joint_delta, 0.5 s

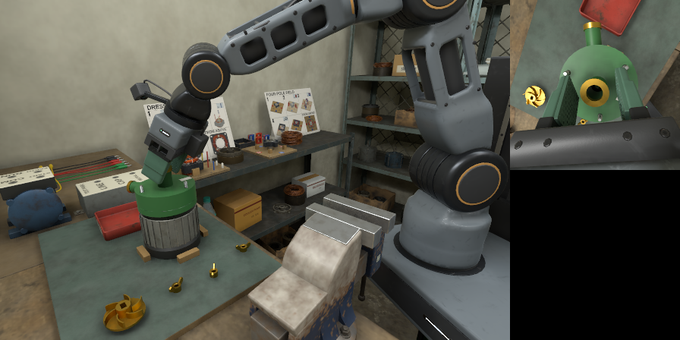R joints 12 15 99 -15 38 -150, 567 -143 1091, 44 -26 -86, -53 -85 -1, 46. Torso joints 499. Base. Camera 546 368 1259, -26 -90 -34, -96 29 -2

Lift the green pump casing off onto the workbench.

R499503499498501501460 B500500500
